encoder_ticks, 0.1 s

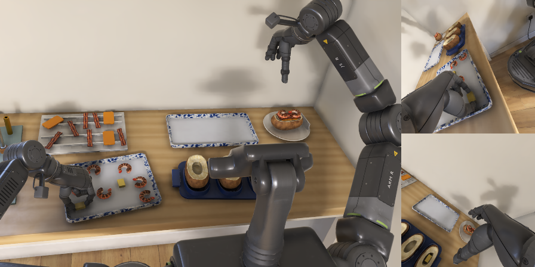R joints 133 31 -74 69 -98 103 -143, 560 -201 1227, 0 0 -100, 100 0 0, 96, tips 15 -12 123, 21 106 124, 4 106 125, -13 107 122, -28 104 102. L joints 90 79 -77 102 119 -73 -57, 436 337 880, 0 0 -100, -23 97 0, 12, tips 15 -28 124, 15 -66 125, 6 -43 72, -10 -40 64, -21 -39 57. Torso joints 186. Base. Camera -291 246 1732, 74 -23 -63, -20 -97 11
3558,2406,1209,2839,935,3216,418,96,15,-12,123,21,106,124,4,106,125,-13,107,122,-28,104,102,3075,2941,1177,3207,3407,1214,1400,12,15,-28,124,15,-66,125,6,-43,72,-10,-40,64,-21,-39,57,186,0,0,2048

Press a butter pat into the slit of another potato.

3558,2406,1209,2839,935,3216,418,96,15,-12,123,21,106,124,4,106,125,-13,107,122,-28,104,102,3089,2940,1189,3205,3410,1193,1412,0,15,-34,123,16,-61,124,6,-43,69,-10,-40,61,-20,-40,56,186,0,0,2048
